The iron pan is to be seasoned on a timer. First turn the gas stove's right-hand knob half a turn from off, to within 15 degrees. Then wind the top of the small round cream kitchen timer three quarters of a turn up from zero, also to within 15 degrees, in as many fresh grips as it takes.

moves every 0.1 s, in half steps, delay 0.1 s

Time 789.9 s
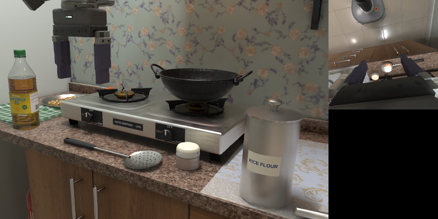C515 R458526399500600500415500552094e446420330

hold
R508508509503500500500
R519520523504500499500
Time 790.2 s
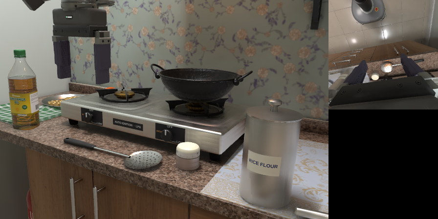C515 R458526399500600500415500552094e446420330

R539536543508502501500
R558552561514502501496
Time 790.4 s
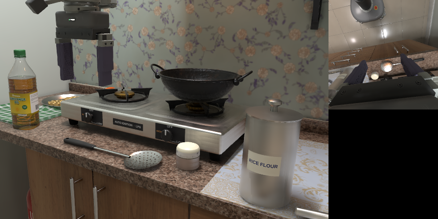C515 R459528401500600502415499552094e447420331

R571562574520504502500
R576566580524504500487
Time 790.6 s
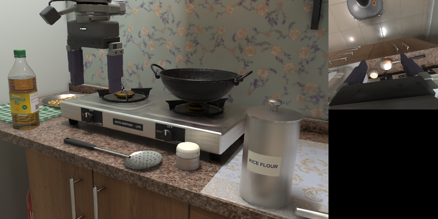C515 R464532406500600505415497553094e449423335

R576568583528504499500
R576568583531504500489
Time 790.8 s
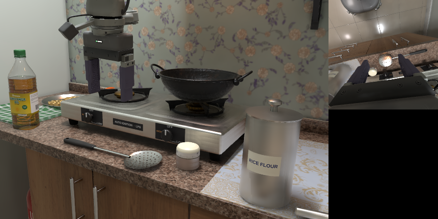C515 R470538413499599511416493554081e453426340

R577566584531504500500
R579564583534506500490
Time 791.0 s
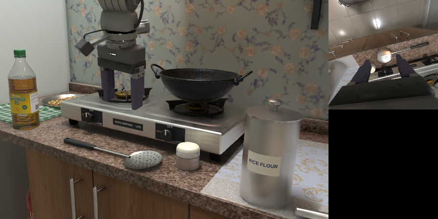C515 R476544420499598520416489554071e458431345

R577564584536506499500
R576564583537506500491
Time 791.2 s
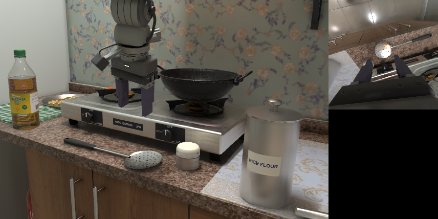C515 R483549427500596528417484554061e463436348

R573564582540506500500
R570564582540506500500
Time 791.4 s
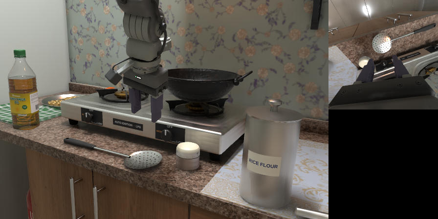C515 R489554433500593537418478553052e470441351

R561560574537506500500
R550552565531504500500
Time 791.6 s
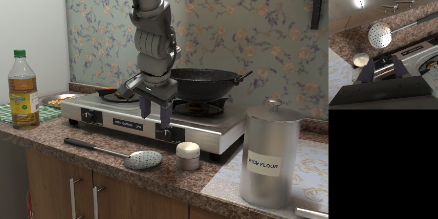C515 R495560440500588547419473552052e477448353

R533542548524504500500
R519528531
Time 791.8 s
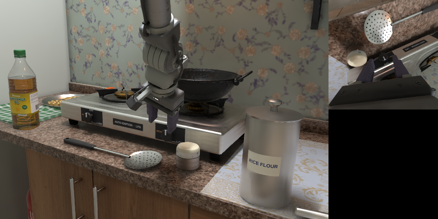C515 R499564445501584554420468551052e483455354

R507516518
hold
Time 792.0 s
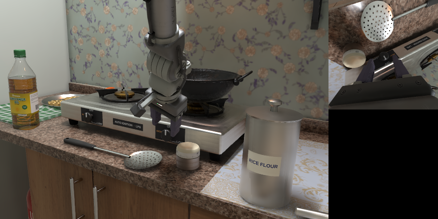C515 R500567448501582557420466550052e487459354

hold
R501500502
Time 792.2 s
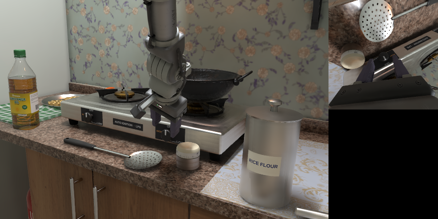C515 R500567449501582558420466550052e488460355

hold
hold
R499512508
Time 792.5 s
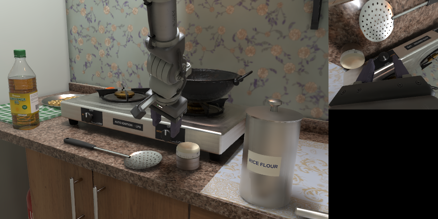C515 R500567449501581558420466550052e488461355

R500526518
R502540530500498500500
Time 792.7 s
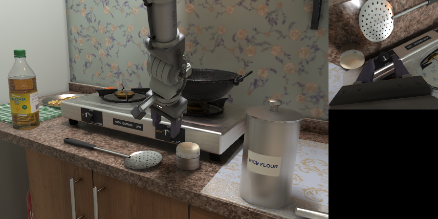C515 R500568449501581558420466550052e488461355

R500548534
R501540528
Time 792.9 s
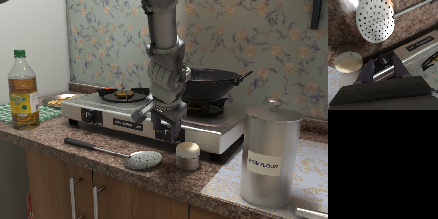C515 R500572452501581558420466549052e488464357

R500530521500500500460
R499516511500500500460
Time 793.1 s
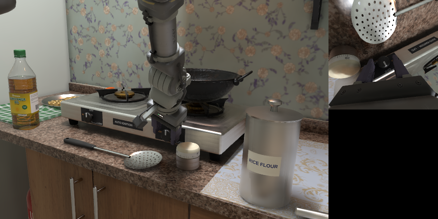C515 R500575454501582558420466549052e488469360

R500506506500500500460
hold
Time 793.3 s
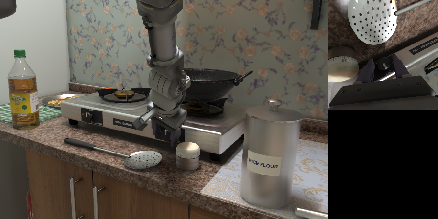C515 R500577455501582558420466549052e487471361

R500498500
R500500500502500499463
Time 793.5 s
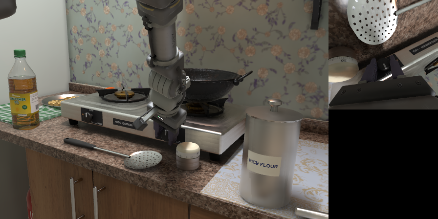C515 R500577456501582558420466549035e487471361

R500500500500500497500
R500500497494500490500
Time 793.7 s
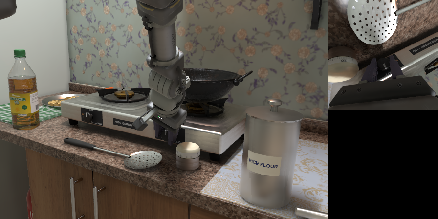C515 R500577456501581558420466549035e487471361

R500502497486500478500
R502502496477500464500
